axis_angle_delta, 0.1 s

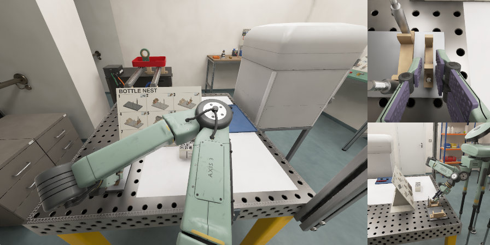R 561 257 57, 65 5 -76, 7 -100 0, 21. Base. Head 0 34. Camera 244 0 503, 83 0 -56, 0 -100 0

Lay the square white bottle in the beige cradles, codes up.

position: -0.2 0.0 1.4; rotation: -0.64 0.11 0.76 0.1
base: 0.0 0.0 0.0
